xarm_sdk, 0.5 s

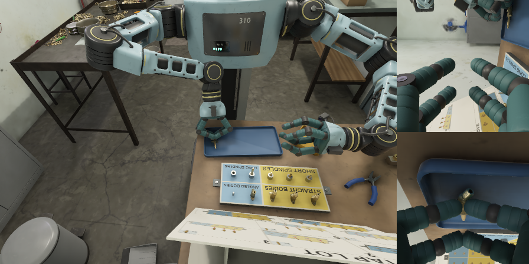R 382 -46 16, 53 9 -84, -16 99 0, 1, tips 19 -8 109, 19 9 110, -19 6 107, -19 -6 108. L 450 152 125, -1 -100 0, 0 0 -100, 16, tips 19 16 131, 19 -16 131, -19 -15 131, -19 15 131. Base. Camera 845 -20 567, -67 -11 -74, -10 99 -6
right.set_servo_cartesian([381.8, -46.2, 16.0, 179.9, 32.7, -170.7])
right.set_gripper_position(6)
right.move_thumb(18.6, -8.0, 109.2)
right.move_index(18.6, 9.0, 109.8)
right.move_middle(-18.6, 5.8, 107.5)
right.move_ring(-18.6, -6.0, 107.6)
left.set_servo_cartesian([449.7, 151.5, 125.3, -90.1, 0.1, 179.2])
left.set_gripper_position(119)
left.move_thumb(18.8, 15.8, 131.3)
left.move_index(18.6, -16.0, 131.3)
left.move_middle(-18.6, -15.4, 130.7)
left.move_ring(-18.6, 15.1, 130.7)
base.move(0.0, 0.0, 0.0)

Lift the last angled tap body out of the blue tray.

right.set_servo_cartesian([382.2, -46.2, 50.0, 177.2, 29.3, -176.4])
right.set_gripper_position(3)
right.move_thumb(18.5, -3.5, 105.6)
right.move_index(18.6, 1.4, 104.1)
right.move_middle(-18.6, 2.1, 104.7)
right.move_ring(-18.6, -1.9, 104.7)
left.set_gripper_position(120)
left.move_thumb(18.8, 16.5, 130.4)
left.move_index(18.6, -16.3, 131.5)
left.move_middle(-18.6, -14.7, 130.7)
left.move_ring(-18.6, 15.1, 130.6)
